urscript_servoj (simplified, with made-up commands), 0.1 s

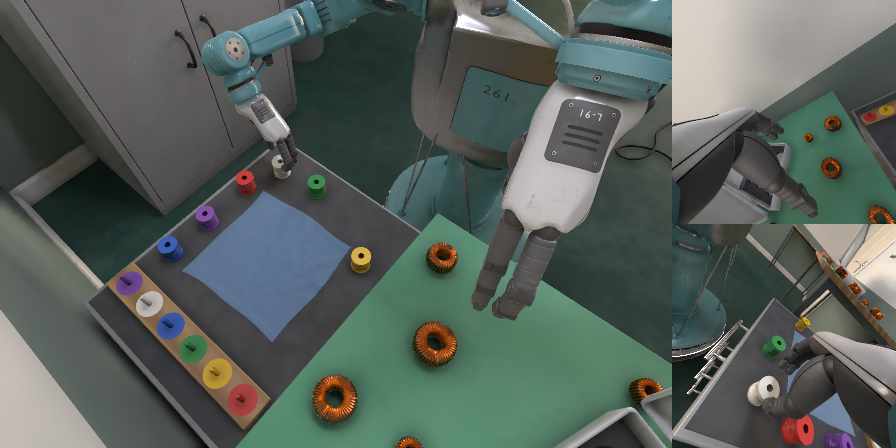R joints -24 32 52 122 88 -93 -72, 278 -425 668, 0 0 -100, 50 86 0, 50, tips 15 15 124, 21 79 125, 4 79 125. L joints 120 1 -58 84 58 -115 68, 567 -25 1040, 0 0 -100, -100 0 0, 96, tips 15 12 123, 21 -106 124, 4 -106 125. Torso joints 115. Base. Camera 775 -92 1358, -47 -20 -86, -35 93 -2
right: servoj([-0.4188, 0.5522, 0.9030, 2.1225, 1.5444, -1.6187, -1.2639])
right: rq_move(123)
right: set_thumb([0.015, 0.015, 0.124])
right: set_index([0.021, 0.079, 0.125])
right: set_middle([0.004, 0.079, 0.125])
left: servoj([2.0893, 0.0182, -1.0096, 1.4735, 1.0043, -2.0086, 1.1940])
left: rq_move(0)
left: set_thumb([0.015, 0.012, 0.123])
left: set_index([0.021, -0.106, 0.124])
left: set_middle([0.004, -0.106, 0.125])
set_torso([0.115])
set_base([0.000, 0.000, 0.0000])

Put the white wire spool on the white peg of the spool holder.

right: servoj([-0.4171, 0.5486, 0.8933, 2.1147, 1.5367, -1.6130, -1.2730])
right: set_thumb([0.015, 0.014, 0.124])
right: set_middle([0.004, 0.080, 0.125])
set_base([0.000, 0.000, 0.0001])
